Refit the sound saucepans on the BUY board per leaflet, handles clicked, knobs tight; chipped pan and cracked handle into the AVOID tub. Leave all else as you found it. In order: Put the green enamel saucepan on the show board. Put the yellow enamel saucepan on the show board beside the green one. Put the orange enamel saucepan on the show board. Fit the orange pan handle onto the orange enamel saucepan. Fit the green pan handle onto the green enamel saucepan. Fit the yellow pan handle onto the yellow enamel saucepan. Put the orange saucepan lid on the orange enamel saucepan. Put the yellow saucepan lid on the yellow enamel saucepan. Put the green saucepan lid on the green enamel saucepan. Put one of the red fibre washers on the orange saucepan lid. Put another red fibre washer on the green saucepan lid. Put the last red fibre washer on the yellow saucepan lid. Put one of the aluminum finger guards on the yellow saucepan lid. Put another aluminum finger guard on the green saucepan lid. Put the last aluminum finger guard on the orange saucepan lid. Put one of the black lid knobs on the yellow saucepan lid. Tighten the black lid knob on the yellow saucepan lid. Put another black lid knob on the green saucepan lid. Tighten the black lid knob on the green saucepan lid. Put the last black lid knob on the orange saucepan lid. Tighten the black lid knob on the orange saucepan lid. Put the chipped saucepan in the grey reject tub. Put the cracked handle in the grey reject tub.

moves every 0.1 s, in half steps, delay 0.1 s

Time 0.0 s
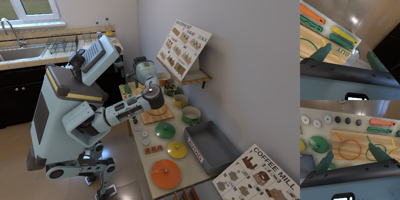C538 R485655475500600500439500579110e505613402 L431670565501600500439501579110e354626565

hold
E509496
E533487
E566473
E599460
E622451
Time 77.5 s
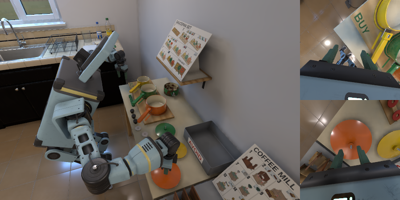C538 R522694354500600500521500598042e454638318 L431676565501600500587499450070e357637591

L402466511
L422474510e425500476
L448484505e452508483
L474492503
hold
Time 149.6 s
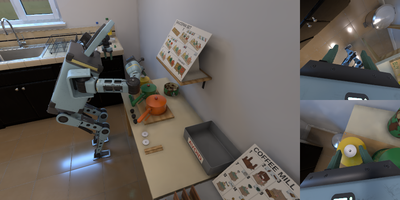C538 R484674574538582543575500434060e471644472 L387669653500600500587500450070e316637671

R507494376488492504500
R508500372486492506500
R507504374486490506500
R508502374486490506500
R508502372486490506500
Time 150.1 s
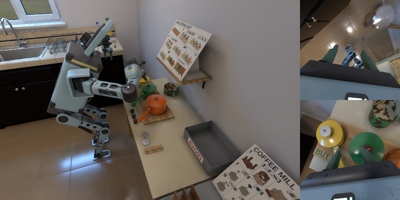C538 R486673541532588536581495441060e465642443 L387669653500600500587500450070e316636671

R508502372486490508500e449490399
R508502372486490508500e443484406
R508500372486490506500
R508500372486490506500
R508502374486490508500
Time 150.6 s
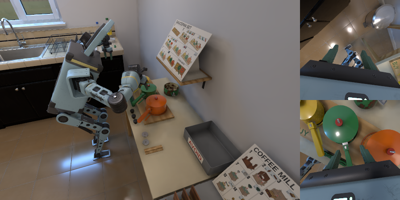C538 R487673505524593527586492450060e448639417 L387669653500600500587500450070e315636671

R508502374488490508500
R508500374488490508500
R508500372486490508500
R508500374488490506500
R508500374488490506500
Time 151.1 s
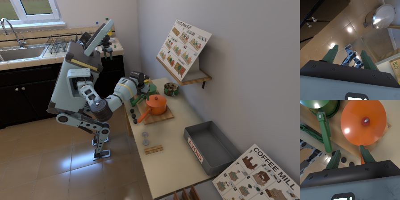C538 R489673470515597518591493460060e430638403 L387669653500600500587500450070e315636671

R508502372488490508500
R508504374488490508500
R507514378488488508500
R505538386486488510500
R503566406486488510500
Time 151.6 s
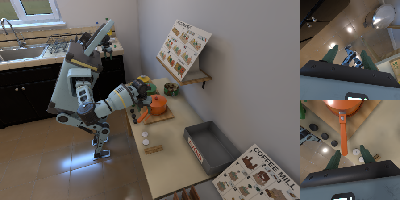C538 R491677433506600508596497471060e419636397 L387669653500600500587500450070e316636671

R502594436488488510500
R501600464490488508500
R501580482492492504500
R500550492
R500522498
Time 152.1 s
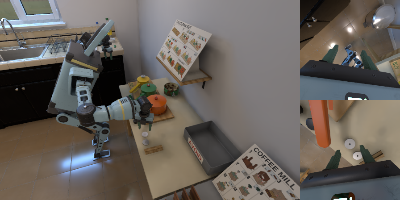C538 R492698423500600500598501479060e419638397 L387669653500600500587500450070e316636671

R500506500500500500500
hold
hold
hold
R498520504500500500494
R498542506
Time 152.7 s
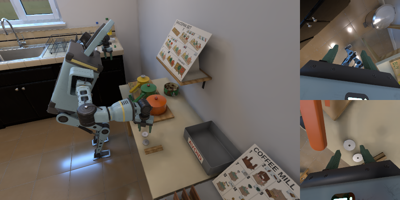C538 R492701423500600500598500479054e419638397 L387669653500600500587500450070e316636671

R498546504
R500538500
R500522500
hold
R500500500
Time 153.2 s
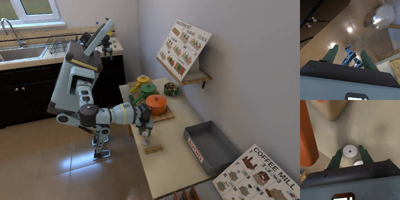C538 R492709424500600500598500479054e420639398 L387669653500600500587500450070e316636671

R500500500500500498460
R500500500500500500460
R498500500500500500460
R500500500500500500490
R500500498500500500490
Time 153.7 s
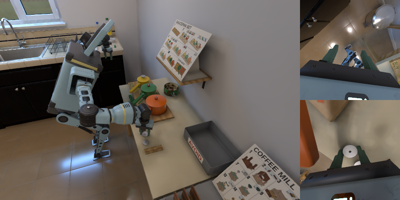C538 R491709424500600500598500479043e420639398 L387669653500600500587500450070e316636671

R500500500500500500490
hold
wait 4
R500476500
R500448502
R502418506
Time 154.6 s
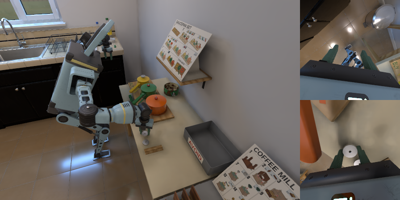C538 R491704424500600500598500479042e419639397 L387669653500600500587500450070e316636671

R502396512
R501384518
R501386526
R503396546
R504412570
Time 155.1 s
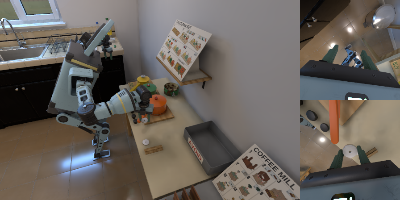C538 R492674431500600500598500479042e423637399 L387669653500600500587500450070e316636671

R505442594
R505470610e565504538
R505490618e563502542
R505498620
R503502622
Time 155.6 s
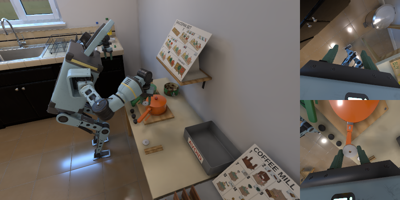C538 R493665460500600499598500480042e441639411 L387669653500600500587500450070e316636671

R503500620e564492562
R505500620e558474564
R505500620e556468570
R505502620e552470573
R505502618e548474577
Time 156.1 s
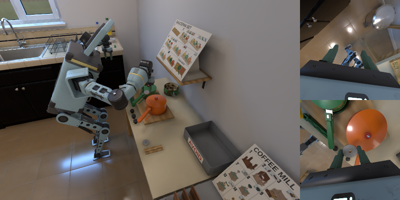C538 R494666497500600499598500480042e458633430 L387669653500600500587500450070e316636671

R503504618e544472585
R503508618
R505514616
R503526604
R502528574
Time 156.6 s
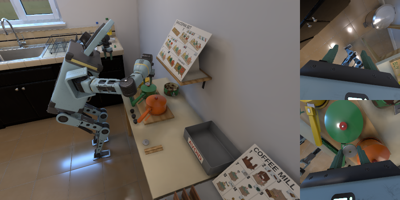C538 R495669525499600499598501479042e468630455 L387669653500600500587500450070e315636671

R501526540502500498500
R502518516
R500508504
R500504500
hold
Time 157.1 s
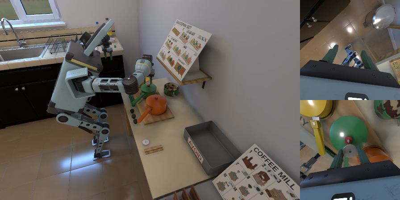C538 R495673531500600500598500479042e469632459 L387669653500600500587500450070e315636671

hold
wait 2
R500500502
R502502506
R504502510
R504502512
